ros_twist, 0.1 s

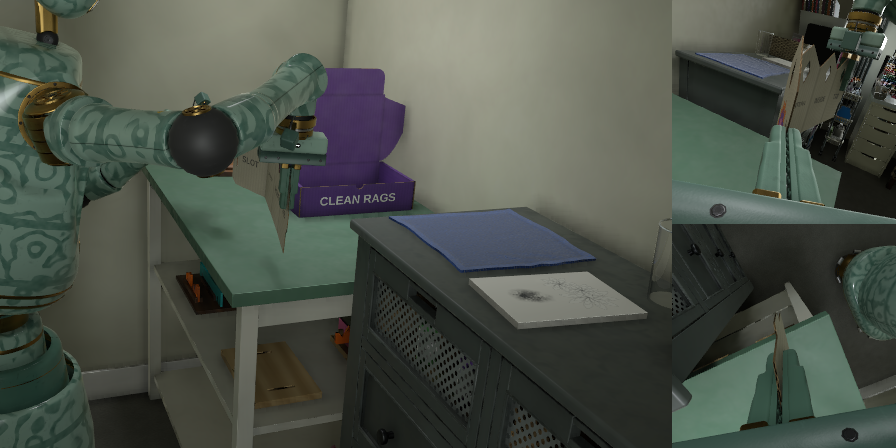R 454 -333 190, -3 4 -100, -96 29 4, 1. L 481 3 188, 34 -94 -3, -94 -34 1, 1. Base. Camera -98 -1514 615, 46 83 -33, 89 -46 7

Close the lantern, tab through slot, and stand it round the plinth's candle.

right_twist: {linear: {x: 0.003, y: 0.002, z: 0.010}, angular: {x: 0.00, y: 0.00, z: 0.00}}
right_gripper: {position: 0.000}
left_twist: {linear: {x: 0.000, y: 0.000, z: 0.000}, angular: {x: 0.00, y: 0.00, z: 0.00}}
left_gripper: {position: 0.001}
cmd_vel: {linear: {x: 0.000, y: 0.000}, angular: {z: 0.00}}
